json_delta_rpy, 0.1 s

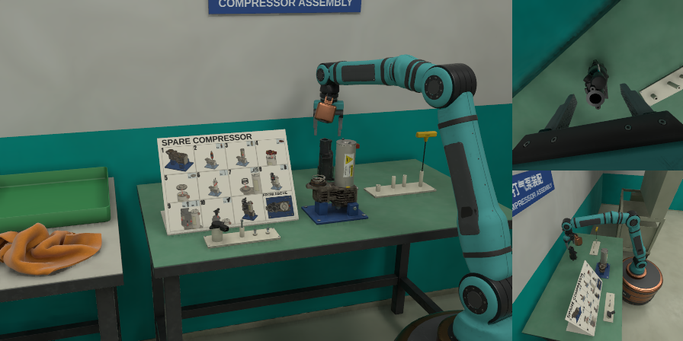R 844 48 925, 1 0 -100, -56 -83 0, 80. Camera -814 1163 1444, 85 -42 -32, -44 -90 0

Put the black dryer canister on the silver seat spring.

{"arm": {"position": {"x": 0.3, "y": 0.1, "z": -13.2}}}
